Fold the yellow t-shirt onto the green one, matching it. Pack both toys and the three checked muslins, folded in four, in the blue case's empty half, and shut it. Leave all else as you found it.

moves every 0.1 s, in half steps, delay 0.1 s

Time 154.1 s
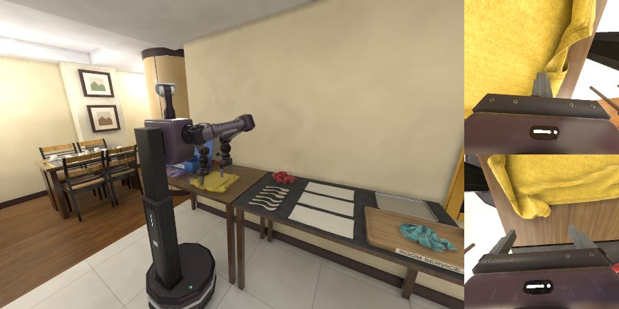C515 R483631579500600500556500583110e518525526 L426661599487597481446477419000e384546639

L481496475494500503500
L483496477493500505500
L485494478493500505500
L485492478494500503500
L485492480495500503500
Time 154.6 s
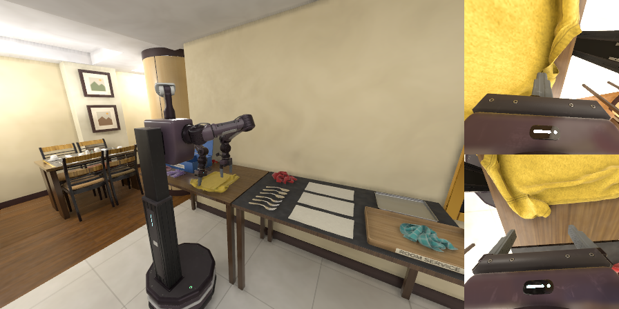C515 R483631579500600500556500583110e518525526 L422660593483595475447470421000e383547639

L485492480495500503500
L485492478493500505500
L483496477493500505500
L483502476494500503500e502504498
L483504476494500503500
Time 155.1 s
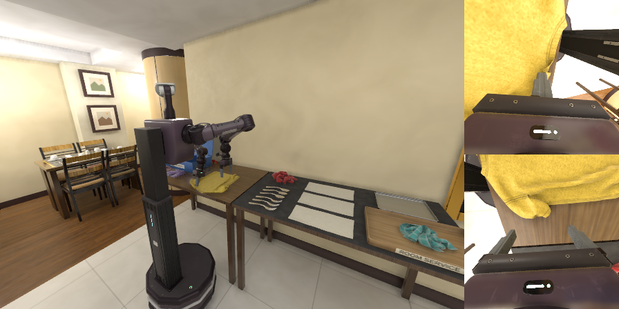C515 R483631579500600500556500583110e518524526 L418659587480593470449463422000e383548639

L481502475493500505500
L481502473493500505500
L485498478494500503500
L491482493500500500500
L497466510505500497500
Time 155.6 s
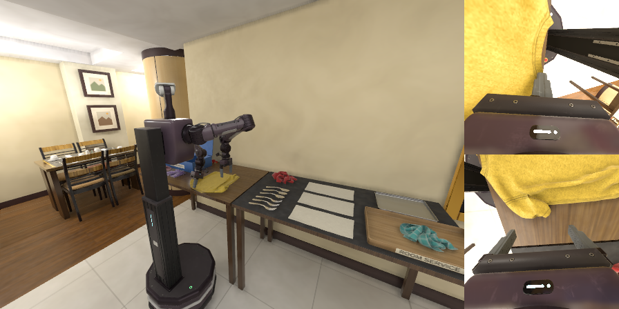C515 R483631579500600500556500583110e518524526 L414658581477591465450458424000e382549639

L502458518507500495500
L503458521507500495500
L502458518506500497500
L501456522506500497537e489460507
L508450544513500492500
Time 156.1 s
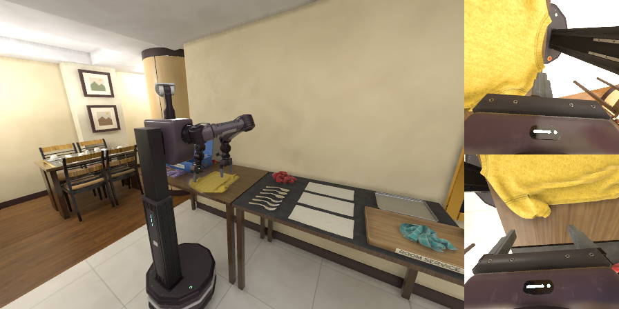C515 R483631579500600500556500583110e518524526 L415646587481594471448465422000e377540642

L513446568522500485540
L512442576524500483540
L512442576524500483540
L514442579526500485540e464446499
L514446573524500485540e468450496
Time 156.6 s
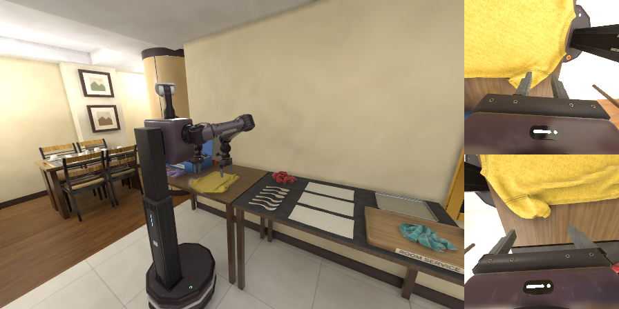C515 R482631579500600500556500583110e518525526 L420630608496600494445492417054e366524643

L508466544513500492540e478472497
L500488512505500497540
L498498500502500500527
hold
hold
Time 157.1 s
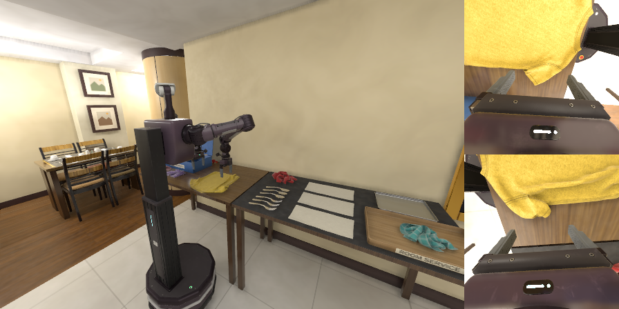C515 R482631579500600500556500583110e518525526 L421626614500600500445500416110e364520643

hold
hold
R498498500 L498500500
hold
L498500500
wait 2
R498500500 L498500500
R498510500e500512502 L498510500e500512502
R498524500e500528500 L498526498e500528502
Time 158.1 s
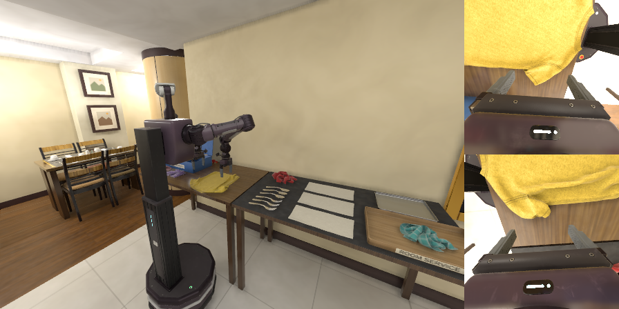C515 R482633579500600500556500583110e518526526 L421628614500600500445500416110e364522643

R498538498e500542500 L498538498e500542500
R498544498e500546500 L498542500e500546500
R498542500e500544500 L498540500e500544500
R498530500e500534502 L498532498e500534500
R498512498 L498514498
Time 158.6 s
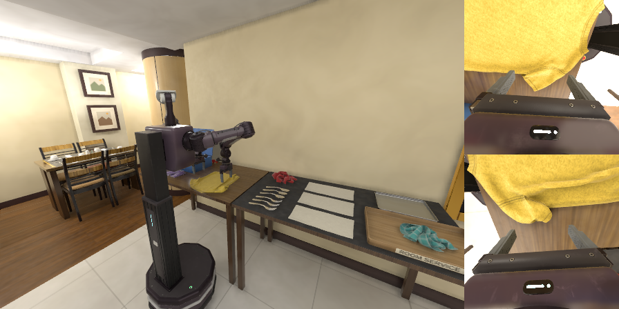C515 R482643579500600500556500583110e518537526 L421638614499600500445499416110e363533643

R498502498
hold
hold
hold
L477516517500500500485
L455534536500500500470
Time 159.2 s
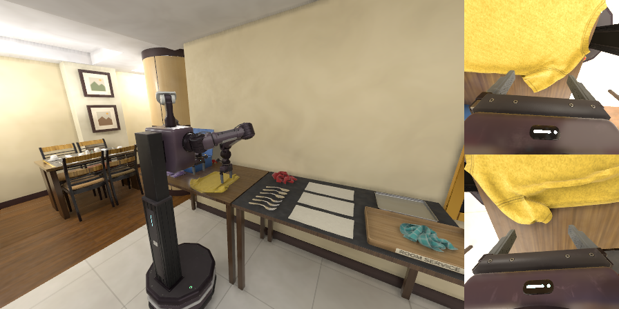C515 R483644579500600500556500583110e518537526 L421639615500600500445500417110e362534643

L446538543
L448538543500500498460
L450538544500502498470e433544505
L454536540e433548503
L466538530e458540500
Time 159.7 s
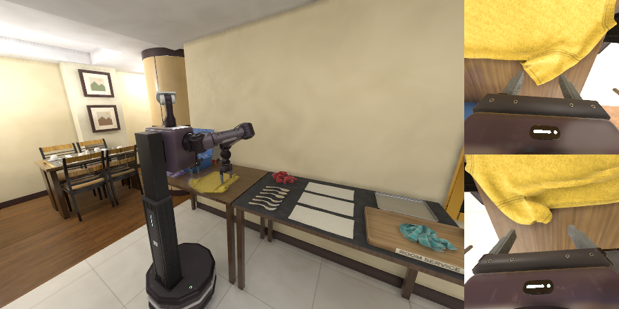C515 R482643579500600500556500583110e518537526 L407650627500600499444500417065e344543645

L480538515e484540500
L489538509
L491534507
L494528503
L496520499
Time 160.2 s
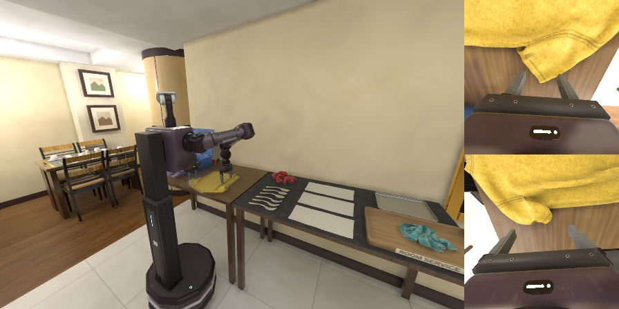C515 R482644579500600500556500583110e518537526 L402660631500600499444500417065e341551645

L498516498
L500514498
L500508498
hold
hold
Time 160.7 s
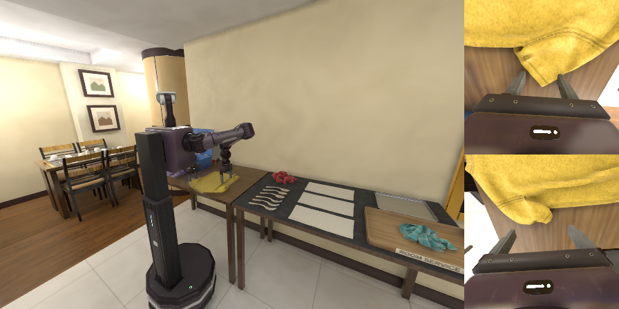C515 R482643579500600500556500583110e518537526 L402663631500600499444499417065e342552645

L500506498502500500460
L500506498502500498460
L498506498502498498460
hold
L500506500502500498490
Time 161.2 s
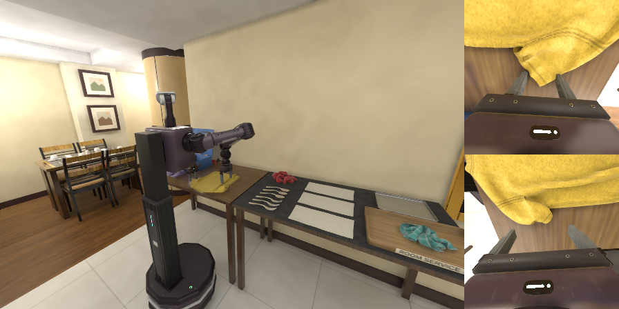C515 R482644579500600500556500583110e518537526 L402663631500600499445499417044e342552645

L500506502502500498490
L498506500502500500490
L496506497502500500490
L496506497502500500490
L498506502502500500490
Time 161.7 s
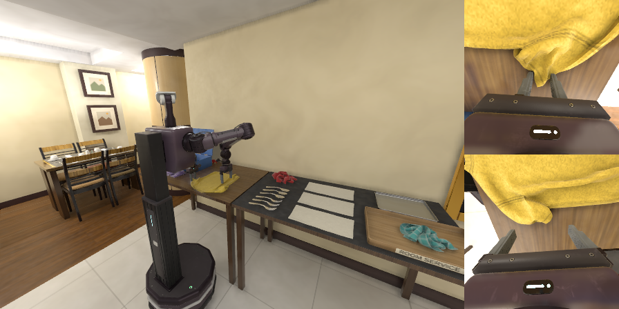C515 R482644579500600500556500583110e518537526 L402663631500600500444500417039e342552645

L496506499500500500490
L496506499502500500490
L496506499502500500490
L498506500502498500490
L498506500502500500490
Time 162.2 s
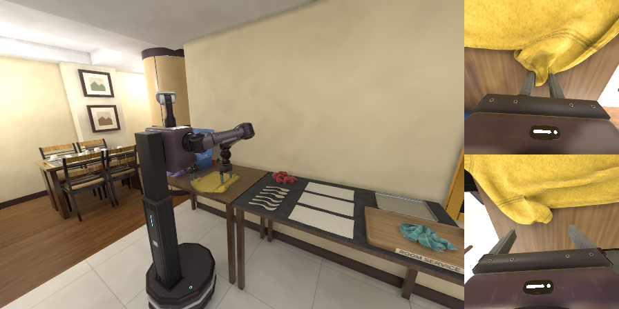C515 R482644579500600500556500583110e518537526 L402663631500600499445500417029e342552645

L496506499502500500490
L496506497500500500490
hold
hold
hold
L498506502502500500490
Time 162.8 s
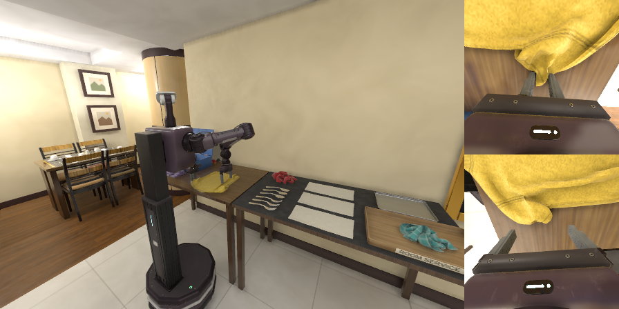C515 R482644579500600500556500583110e518537526 L402663631500600499444499417019e342552645

L498506502502498500490
L498506502502498500490
L498506502502500500490
L498506502502500500491
L498506500502500500495
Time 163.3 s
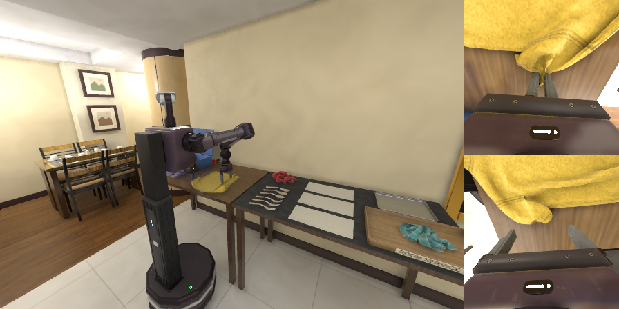C515 R482643579500600500556500583110e518537526 L402663631500600499444499417009e342552645

L498506500502500500495
hold
hold
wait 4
R507486505 L500494498
R515474512 L503484496
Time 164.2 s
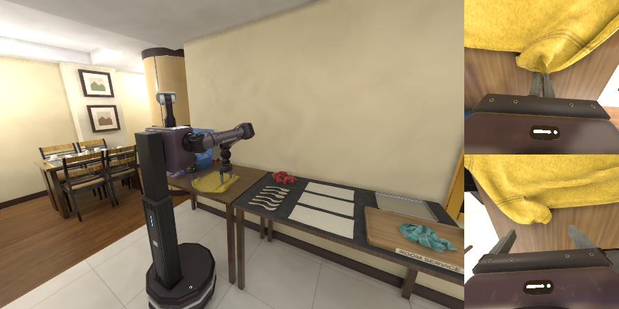C515 R483642580500600500556500583110e518537526 L402663631500600500444500417004e342552645

R518468515 L505476497
R518468513 L505470495
R517470510 L505470495
R516470512 L505472495
R516466518 L512470487e522482501
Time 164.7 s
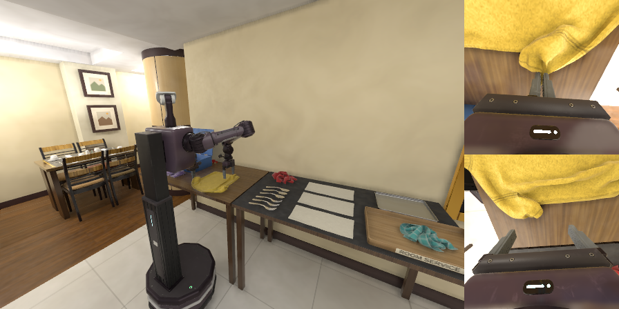C515 R488634584500600500556500583110e517533524 L404656630500600500444500417004e342549645

R515464522 L523466483502500502500e538480503
R517464523 L527466481503500506500
R517462523 L527466481503500506500
R515462522 L525466481503500505500
R513462524 L525468479503500505500
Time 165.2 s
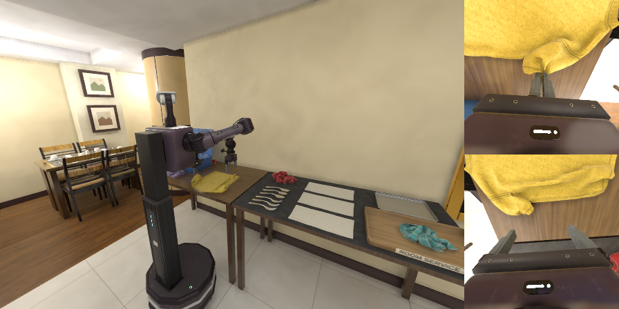C515 R493624591500600500556500583110e516529525 L411646626496600503445500417004e352544645

R513462524 L532474476505500507500
R515462524e488480513 L536482475505500507500e573478494
R517462523e488478515 L538486473505500507500e579468484
R515462522e488480515 L538484473505500507500e579466481
R513462522e484474516 L538484473505500507500e576468474
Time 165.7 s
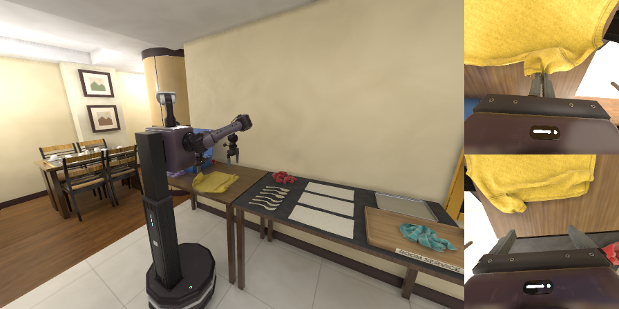C515 R498613598500600500556500583110e513523528 L421641619489599507445500417004e371537642

R511464520e480470515 L538488475505500507500e572480473
R506478513e486480512 L536498475505500507500e571488469
R501492504 L536510475505500507500e573492466
L536516475505500507500e569502465
L538516473505500507500
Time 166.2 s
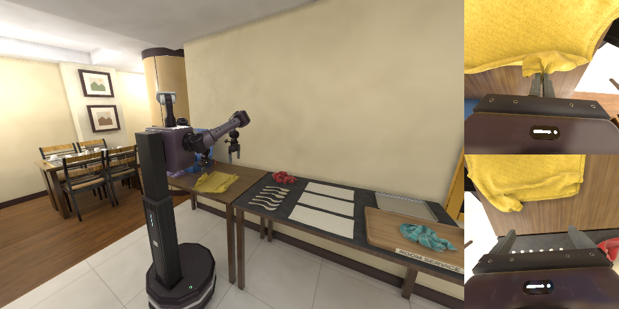C515 R500608601500600500556500583110e510519530 L432642612482598512445500417004e391533633

L536516475505502507500
L534516474505502507500e560512458
L529522478505500507500e554514459
L525528481505500505500e550522458
L523534481505500507500e543532464
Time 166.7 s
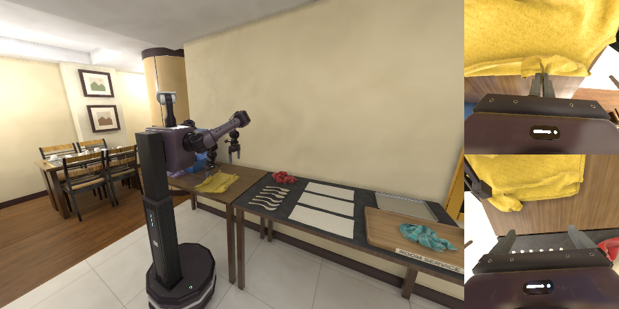C515 R500609601500600500556500583110e510519530 L441648605475595517444500417004e406538622

L523534483505500507500e542536461
L524532483505500507500e543534453
R496498499 L522530485505500507500
L512518489
hold
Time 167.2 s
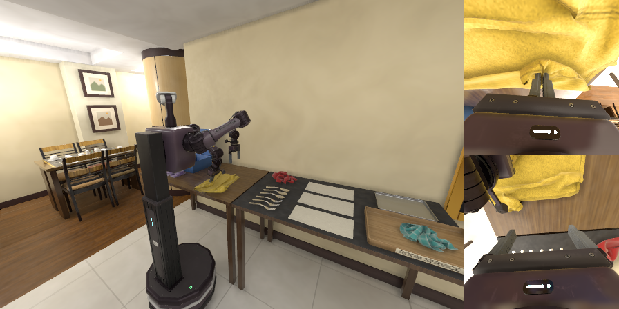C515 R500609601500600500556500583110e510519530 L447656601469593521445500417004e416546611

hold
hold
hold
hold
L481490507499500496500
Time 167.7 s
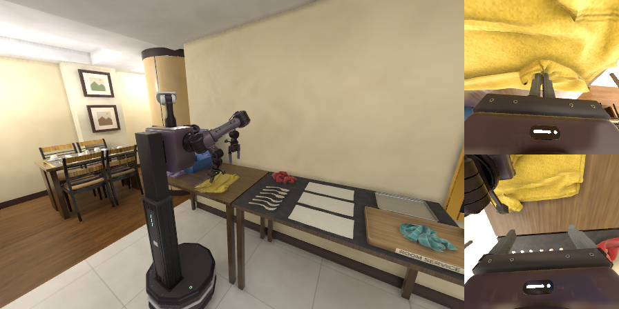C515 R500609601500600500556500583110e510519530 L447656601469593521445500417004e416546611

L462482515495500491500
L453480520493500491500
L453480520493500491500
L455480518493500491500
R496498499 L455480518495500491500
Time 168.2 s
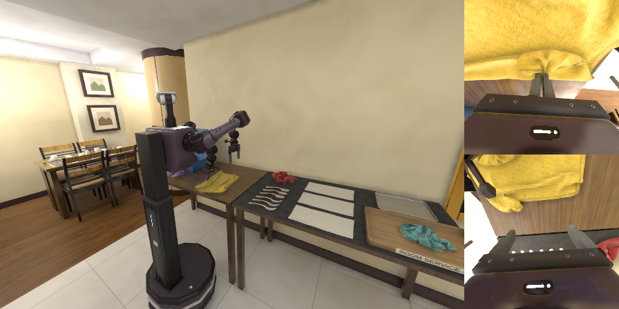C515 R500609601500600500556500583110e510519530 L436651606477596515445500417004e402539626

R483498508 L457488518493500491500
R467498518 L457494522491500489500
R458500525 L454496524491500489500e432484537
R456498524 L452496524492500487500e429484533
R461498523 L455496522494500487500
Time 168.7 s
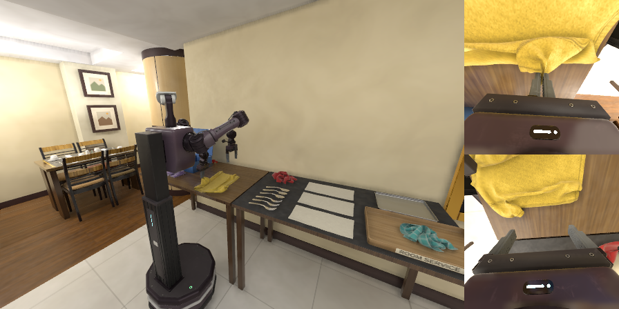C515 R492609606500600500556500583110e508519536 L424649613487599508445500417004e384534637

R463498519 L457498520493500489500
R476498511 L463502521493500491500e426510524
L467506522495500491500e426526522
L469510522497500494500e431536519
L468510524497500494500e427534514
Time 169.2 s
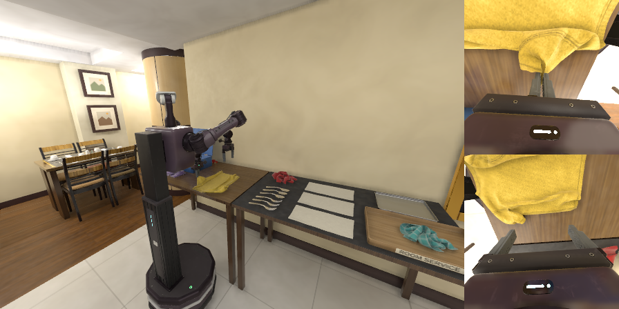C515 R487608609500600500556500583110e506519540 L414651619496600503445500417004e363538644

L468510524497500494500e430532509
L469510520497500494500e437530504
L480506511e464516501
Le490504501
hold
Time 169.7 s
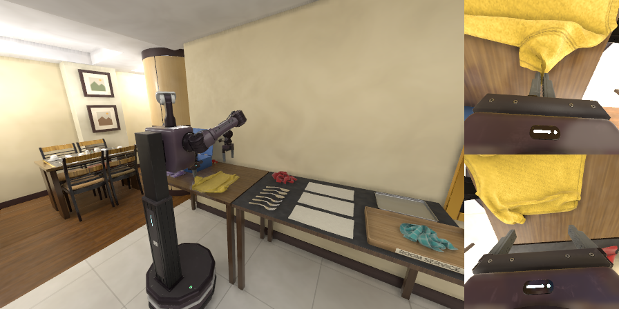C515 R487608609500600500556500583110e506519540 L408653624501600500445500417004e349544645

hold
hold
hold
hold
L500498498
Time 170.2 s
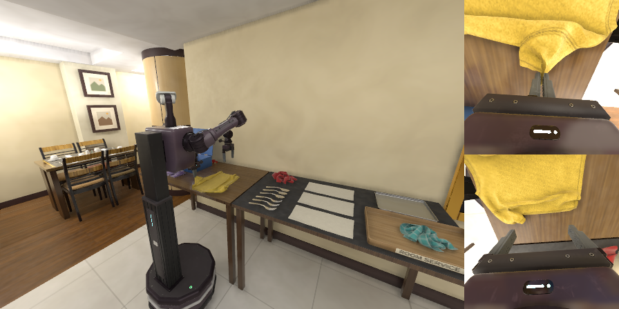C515 R487608609500600500556500583110e506519540 L408653624500600500445500417004e349544645

hold
hold
hold
L513494492503500506500
L524488485508500513500
L529486482512500516500
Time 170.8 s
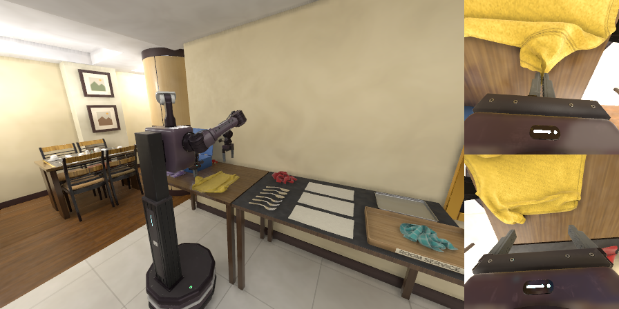C515 R487608609500600500556500583110e506519540 L411651623495600503445500417004e357543645

L531486480510500515500
L529488482510500515500
L527488481510500514500
L525490481510500514500e578484474
L526492483508500513500e583476465
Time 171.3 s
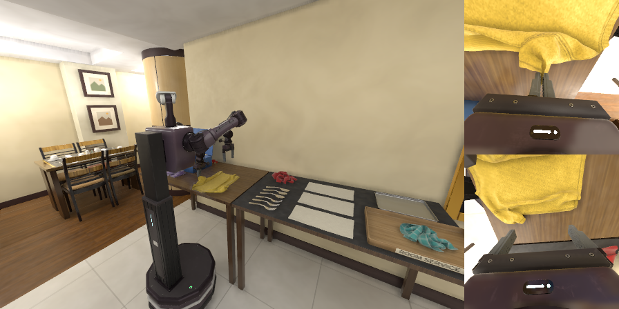C515 R487609609500600500556500583110e506519540 L419648618481597513445500417004e379541640

L528494484508500513500e578480462
L529494482509500511500e575478456
L527496481509500511500e571480451
R500498498 L527496481509500511500e565486450
R509498493 L527500481505500509500e552500459
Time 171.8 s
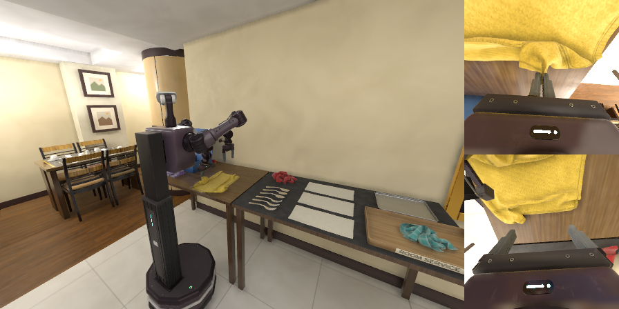C515 R488609609500600500556500583110e506519540 L428647613470593520445500417004e400536627

R518498486 L526504483
R521498483 L524506483502502502500
R521500483 L524506483
R523500483 L526506483502500500500
R521498483 L526508483502500502500
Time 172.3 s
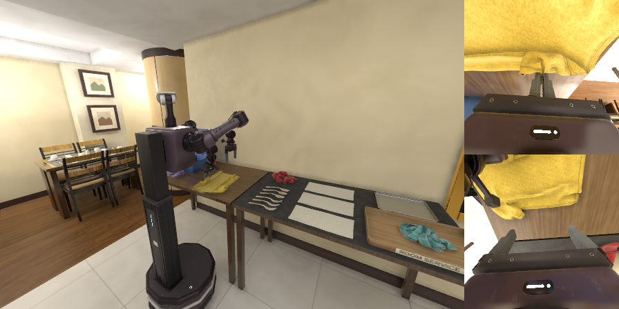C515 R494609605500600500556500583110e508519535 L436649608467592522444500417004e408539620

R510498489 L524510483
R501498496 L522514485
L520514487
L520514487
L522514487
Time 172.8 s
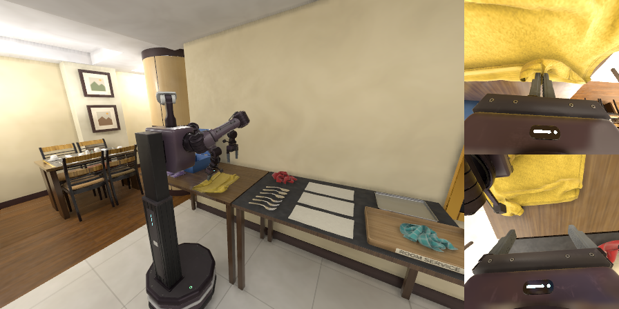C515 R496609604500600500556500583110e509519533 L443653604466591522444499417004e414544614

L522512487
L512508489
hold
L498498502
hold
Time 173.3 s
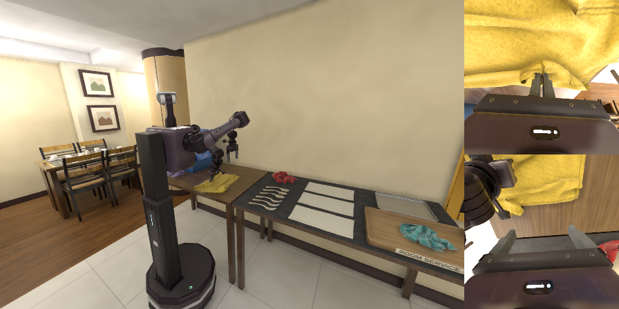C515 R496608603500600500556500583110e509519533 L446655602466591522444500417004e416546611

hold
hold
hold
L496498499
hold
hold
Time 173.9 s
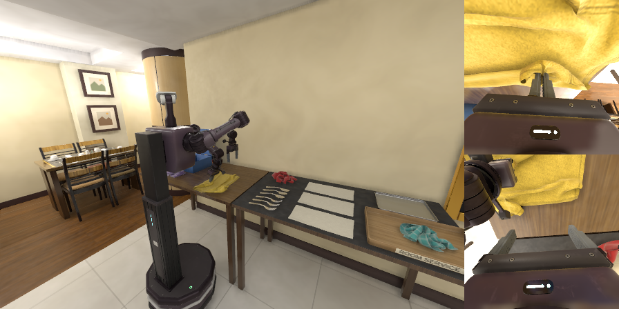C515 R496609603500600500556500583110e509519533 L446655602466591522444500417004e416546611

hold
R513498494e501496496 L508502489497500494500
R528500488e504496488 L519506480493500489500
R532498484 L523508477492500487500
R532498484 L523508477492500487500
R532498484 L521506477492500487500
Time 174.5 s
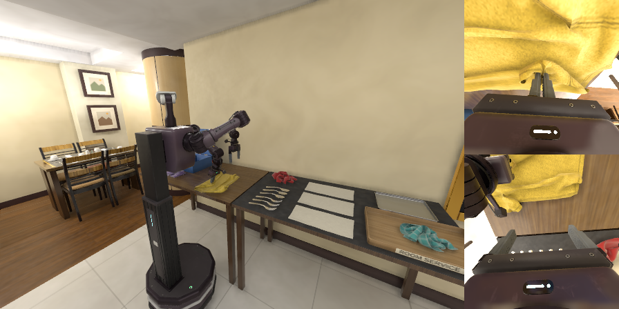C515 R502609601500600500556500583110e511519529 L450656598474595518444500417004e415547612

R530498486 L519506476493500489526
R517498492 L512504485495500491500
Le500496498
R496498499
R496498499
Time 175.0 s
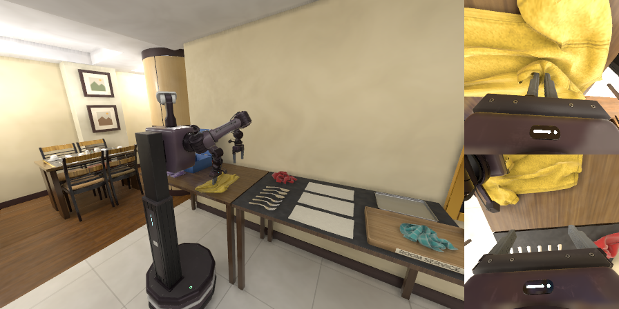C515 R508609599500600500556500583110e511520527 L454658595480597513444500417025e415546613

hold
L498496498500500500505
L505488495497500495500
L514480490495500491505
L516476488493500489500
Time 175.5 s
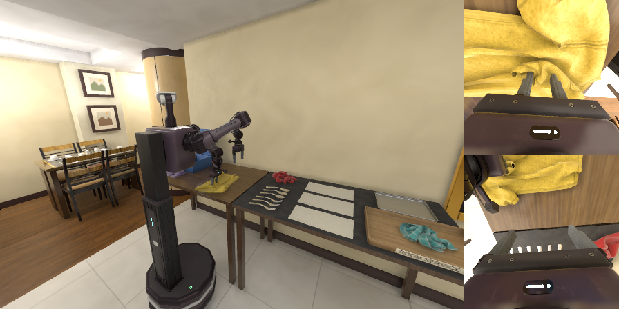C515 R508609599500600500556500583110e511520527 L455656594482598512444500417040e414545614

L514472490491500489503
L508464501493500489500
L502456512493500489503
L500450516493500489500
L500450518493500489504
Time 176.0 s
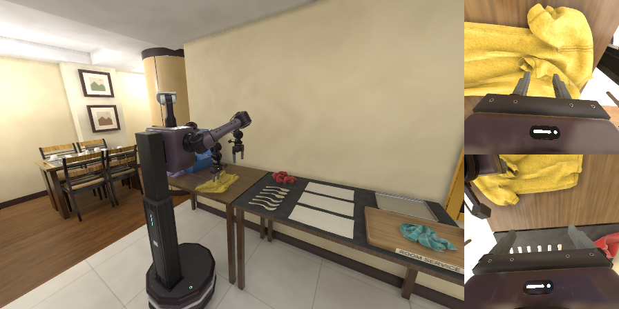C515 R508609599500600500556500583110e511520527 L459646594493600505444500417046e406539622

L500452518493500491500
R494498499 L495450522493500491515
R473494502 L480448540e452464528
R451488505 L465446562498500498516e444458527
R443486506 L458444573
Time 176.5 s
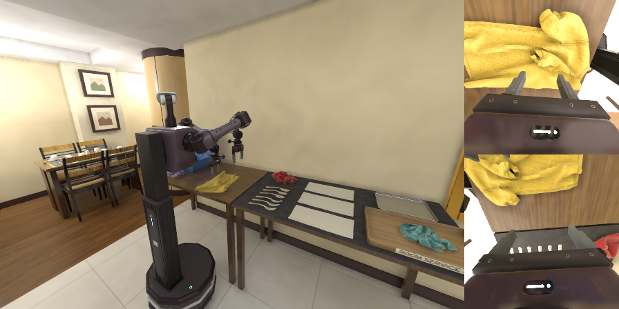C515 R504608599500600500556500583110e511519528 L457632603500600500444500417072e393529631

R442486508 L456444573500500500516
R442488508 L458444571
R445488507e485488522 L458444571500500502516
R445488507e477474521 L458444571
R447488505e477474521 L461446565
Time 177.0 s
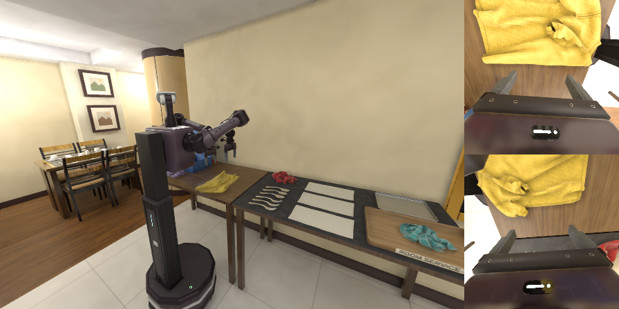C515 R489605602500600500556500583110e507515533 L445617624500600500444500417110e374520636

R466492501e486488514 L475468539
hold
hold
L503498496
R500498498 L500498498
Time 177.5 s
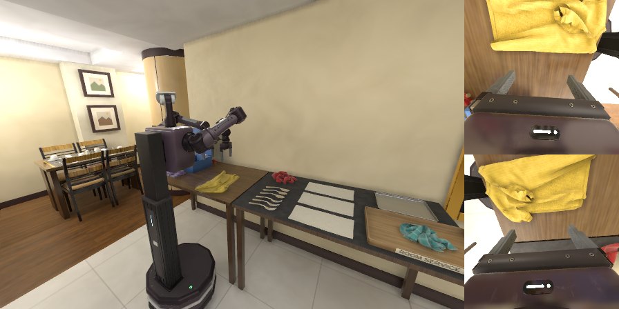C515 R483604603500600500556500583110e505513534 L441611631500600500444500417110e370518636

hold
R499502492 L499506490500506500494
R505514480 L504518474500520500500
R512522473 L509528463500530500489
R514522470 L512530459500532498500
